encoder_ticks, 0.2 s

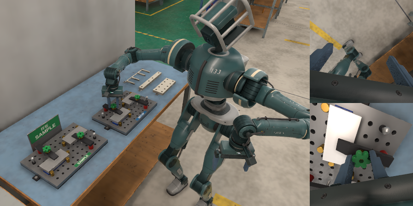R joints 38 69 -39 111 -105 97 165, 398 -368 84, -1 0 -100, 74 -67 0, 33. L joints 116 77 -108 118 99 -94 86, 373 349 195, 0 0 -100, 72 -70 0, 110. Torso joints 391. Base. Camera 1029 568 941, -58 -56 -60, -72 69 5
2484,2834,1608,3308,857,3156,3925,33,3363,2924,824,3386,3170,977,3024,110,391,0,0,2048

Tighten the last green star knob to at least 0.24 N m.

2484,2834,1608,3308,856,3156,3927,0,3363,2924,824,3386,3170,977,3024,110,391,0,0,2048
